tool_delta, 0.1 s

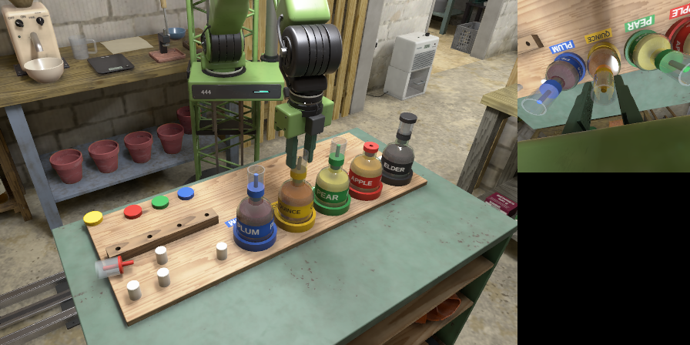R 96 467 701, 0 100 1, 84 0 54, 34. Base. Camera 638, 1 58 82, 100 -2 0

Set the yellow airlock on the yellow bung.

R501501505500500501515 B500500500
